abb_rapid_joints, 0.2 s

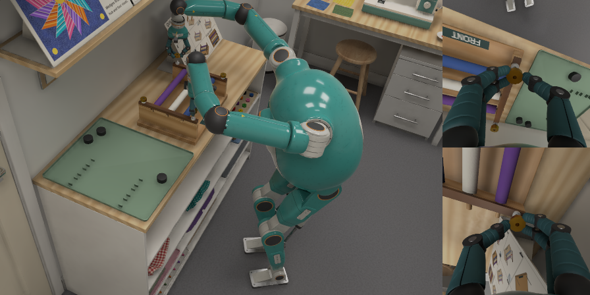R joints 83 92 -52 82 -82 98 -161, 490 -492 177, -1 1 -100, 99 -12 -1, 17, tips 0 -17 145, 12 18 146, -12 16 146. L joints 118 23 -70 82 -82 95 161, 440 -101 174, 0 0 -100, 23 97 0, 18, tips 0 18 145, 12 -18 146, -12 -18 147. Torso joints 432. Base. Camera 578 1351 1403, -13 -70 -70, -99 10 8
T_ROB_R: MoveAbsJ [82.7,92.4,-52.5,82.2,-81.6,98.1,-160.5], vmax, fine, tool0;
T_ROB_R: g_MoveTo 17.2;
T_ROB_R: Set_thumb [0.0,-17.4,145.0];
T_ROB_R: Set_index [11.5,18.3,146.3];
T_ROB_R: Set_middle [-11.5,15.6,146.0];
T_ROB_L: MoveAbsJ [118.1,23.0,-70.3,81.7,-81.7,95.5,161.5], vmax, fine, tool0;
T_ROB_L: g_MoveTo 18.3;
T_ROB_L: Set_thumb [0.0,17.7,145.2];
T_ROB_L: Set_index [11.5,-17.6,145.7];
T_ROB_L: Set_middle [-11.5,-17.8,146.6];
Set_torso [432.1];
Set_base [0.0,0.0,0.0];

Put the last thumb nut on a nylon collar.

T_ROB_R: MoveAbsJ [82.6,92.5,-52.5,82.6,-82.1,97.8,-161.4], vmax, fine, tool0;
T_ROB_R: g_MoveTo 2.7;
T_ROB_R: Set_thumb [0.0,-5.0,139.8];
T_ROB_R: Set_index [11.5,7.6,142.7];
T_ROB_R: Set_middle [-11.5,7.1,142.8];
T_ROB_L: g_MoveTo 3.3;
T_ROB_L: Set_thumb [0.0,6.0,140.7];
T_ROB_L: Set_index [11.5,-9.4,142.7];
T_ROB_L: Set_middle [-11.5,-7.3,143.0];
Set_base [0.1,0.1,0.0];
